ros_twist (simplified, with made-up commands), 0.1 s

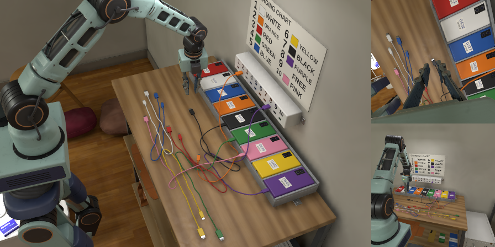R 571 224 119, 1 13 -99, 100 -4 0, 24. Base. Camera 240 -873 1087, 19 68 -71, 96 -28 -1

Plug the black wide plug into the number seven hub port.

twist: {linear: {x: -0.010, y: 0.013, z: -0.118}, angular: {x: 0.03, y: 0.04, z: 0.36}}
gripper: {position: 0.024}
cmd_vel: {linear: {x: 0.000, y: 0.000}, angular: {z: 0.00}}
